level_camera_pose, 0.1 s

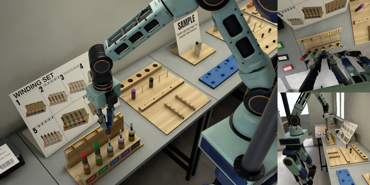R -105 815 686, 0 100 0, 73 0 68, 19. Base. Camera 1049, 1 70 72, 100 -1 0
R474704422500600500573500568019 B500500500

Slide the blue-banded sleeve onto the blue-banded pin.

R474705420500600500573500568000
